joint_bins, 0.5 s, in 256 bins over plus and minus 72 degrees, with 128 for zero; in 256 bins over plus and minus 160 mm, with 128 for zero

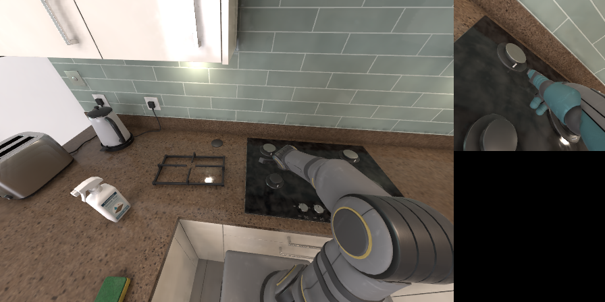R joints 49 5 53 121 -43 28 59, 485 -15 87, 0 1 -100, 92 -39 0, 0, tips 53 82 66, 19 72 91, 4 77 96. Torso joints 552. Base. Head 6 43. Camera 22 168 620, 73 8 -68, 11 -99 0

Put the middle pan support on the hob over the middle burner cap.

119 132 127 127 113 131 143 0 128 127 128 128 123 124 128 122 124 128 128 128 128 128 128
